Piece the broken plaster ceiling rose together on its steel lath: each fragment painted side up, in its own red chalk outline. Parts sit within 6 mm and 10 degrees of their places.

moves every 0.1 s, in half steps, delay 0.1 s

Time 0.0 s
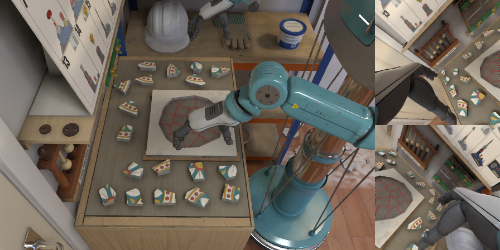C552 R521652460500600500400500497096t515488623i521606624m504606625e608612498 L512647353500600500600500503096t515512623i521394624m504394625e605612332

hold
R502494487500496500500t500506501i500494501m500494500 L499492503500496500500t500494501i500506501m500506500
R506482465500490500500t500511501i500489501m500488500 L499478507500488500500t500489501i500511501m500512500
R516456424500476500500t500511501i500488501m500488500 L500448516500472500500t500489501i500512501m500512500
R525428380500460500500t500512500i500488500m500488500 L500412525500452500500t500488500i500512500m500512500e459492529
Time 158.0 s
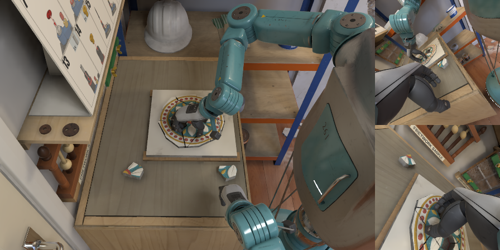C552 R504697399504599511407500536047t515513624i521575625m504576625e546637454 L531690327500600500521500402050t515486625i521421626m504421625e564655240

R479486482498476501500t500496500i500508500m500507500
R455492463496450500500t500498500e495478503
R432496445494424501500e494474501
R421500436493410499500e491478496
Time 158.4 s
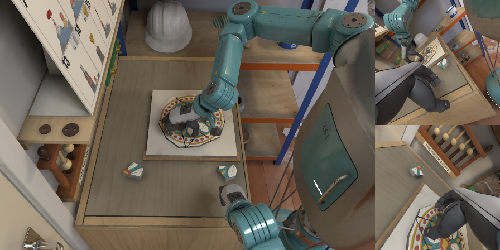C552 R497695393501599510400500510058t515509624i521583625m504583625e545634455 L531690327500600500521500402050t515486625i521421626m504421625e564655240

R420500434492408498500e483480484
R432498445493422499500e479482477
R448498457494440501500
R456500464495450498500
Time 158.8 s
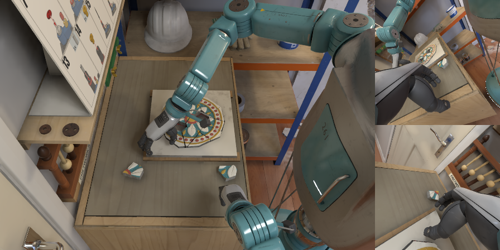C552 R482695381498600505413501451059t515510624i521583625m504583625e542629452 L531690327500600500521500402050t515486625i521421626m504421625e564655240

R457500466496452497500
R457500466497454499500
R458502468497456499500
R461502469497456499500
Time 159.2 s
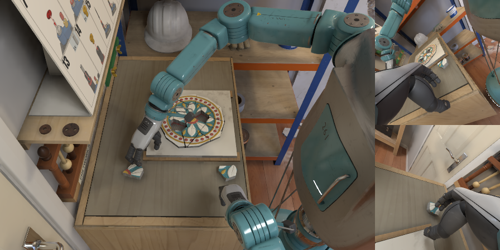C552 R472695374498600502434500424059t515510624i521583625m504583625e537628443 L531690327500600500521500402050t515486625i521421626m504421625e564655240

R462504468499456498500
R467508472499462498500
R475512479499472498500
R488508490500484500500
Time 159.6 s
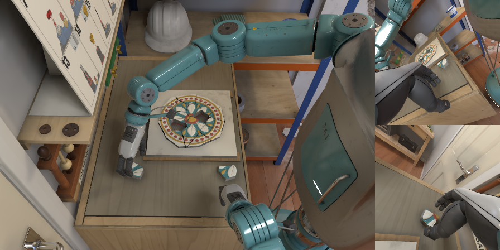C552 R465696367500600500459500409059t515510624i521583625m504583625e532633428 L531690327500600500521500402050t515486625i521421626m504421625e564655240

hold
R499500503
hold
R498504501t500504500i500497500m501497500
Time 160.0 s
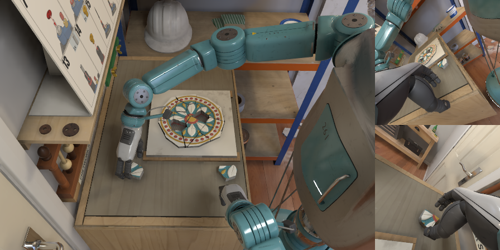C552 R464697367500600500463500407059t515510624i521583625m504583625e531635423 L531690327500600500521500402050t515486625i521421626m504421625e564655240

R498516501t500506500i500495500m501495500
R498528501t500506500i500495500
R500532500t500505500i500495500m500495500
R500528500t500504500i500495500m500495500
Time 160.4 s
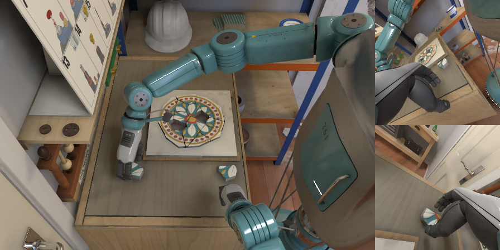C552 R464701367500600500463500407049t515515624i521578625m504579625e532637421 L531690327500600500521500402050t515486625i521421626m504421625e564655240

R498516501498500501500t500504500i500495500m500495500
Rt500504500i500495500m500495500
Rt500504500i500495500m500495500
Rt500504500i500496500m500495500
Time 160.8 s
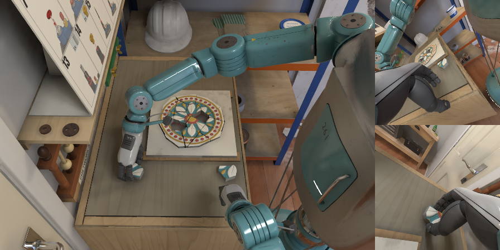C552 R463704367500600499463499407039t516519625i521572625m504573625e532639420 L531690327500600500521500402050t515486625i521421626m504421625e564655240

Rt500501500i499500500m500499500
R500500500t500505499i500498499m500499499
Rt500509498i500496499m500498499
hold
Ri500495500m500496499
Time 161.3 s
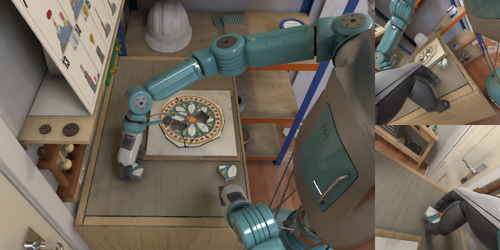C552 R463704367500600500463499407037t516520624i521571625m504572625e532639420 L531690327500600500521500402050t515486625i521421626m504421625e564655240

Ri500495499
hold
R500496500t500508499
R500476500
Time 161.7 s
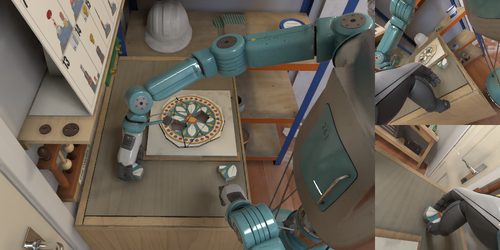C552 R463704367500600499463499407036t515520624i521571625m504572625e532639420 L531690327500600500521500402050t515486625i521421626m504421625e564655240

R502454504
R510452519e501468545
R523464547502502499500
R545480598499506498500
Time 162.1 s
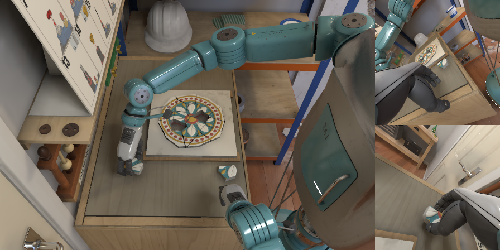C552 R464696368499600500463499407036t515520624i521571625m504572625e532635425 L531690327500600500521500402050t515486625i521421626m504421625e564655240

R568492641499510498500
R582498654499510498500e584486654
R585498643499510498500e593482632
R586500619499510498500e596480608
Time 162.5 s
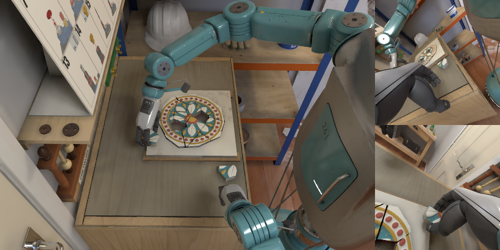C552 R478693394499600500458500409036t515520624i521571625m504572625e544631454 L531690327500600500521500402050t515486625i521421626m504421625e564655240

R590500597500512500500
R592500571502512499500
R591502547501510497500
R588504525499510498500
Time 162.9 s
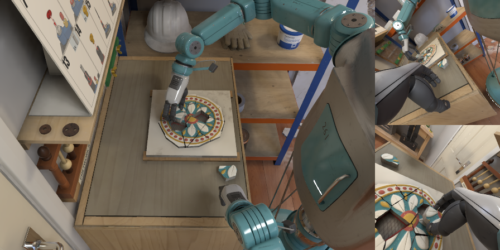C552 R497693415499600500450499413036t515520624i521571625m504572625e566627474 L531690327500600500521500402050t515486625i521421626m504421625e564655240

R583506510499510498500
R560506502
R534508500499504498500
R513508500
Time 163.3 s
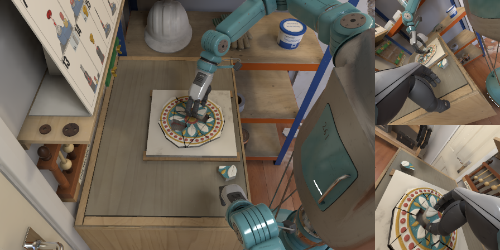C552 R514694418499600500445499417036t515520624i521571625m504572625e580624481 L531690327500600500521500402050t515486625i521421626m504421625e564655240

hold
hold
hold
R498500496502498499500
